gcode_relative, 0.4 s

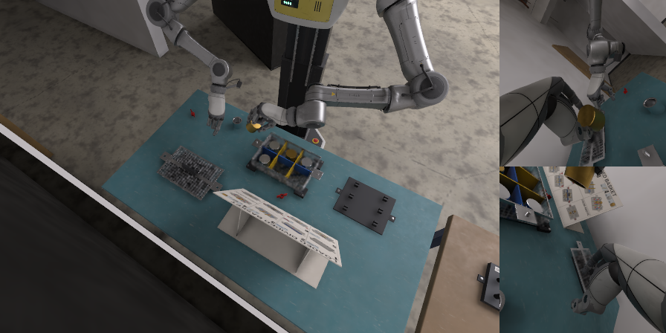R 521 -215 953, 21 -26 -94, 89 45 7, 38, tips 12 13 134, 16 89 136, 7 47 80, -11 43 71. L 528 -24 1065, 22 -54 -82, 5 84 -54, 22, tips 14 -23 134, 16 -74 135, 7 -48 68, -11 -47 60. Base. Camera 1093 223 1843, -44 -22 -87, -39 92 -3

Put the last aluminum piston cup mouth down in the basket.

T1 G91 G1 X-74.7 Y51.7 Z-10.8 A-9.4 B-2.9 C13.3 S38.4
T2 G91 G1 X29.5 Y61.7 Z-31.7 A16.2 B9.5 C18.8 S7.1
T2 M100 (thumb) 0.0 -0.2 0.0
T2 M100 (index) -0.1 0.9 -0.7
